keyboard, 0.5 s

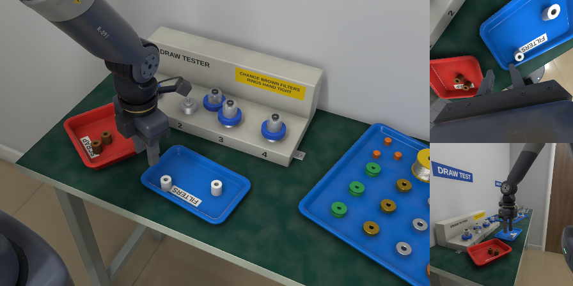R -132 649 614, 0 100 1, 66 1 -75, 35. Base. Camera 722, 0 71 70, 100 0 0

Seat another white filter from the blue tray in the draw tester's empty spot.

> d29 f15 s27 e6
